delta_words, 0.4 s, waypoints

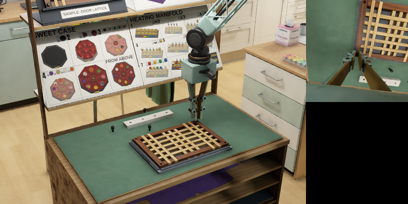R 179 877 1619, 0 100 0, -87 0 -49, 12. Base. Camera 950, 0 45 89, 100 0 0

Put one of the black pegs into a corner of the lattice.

R down 10 tipaway 0 close 12 B500500500
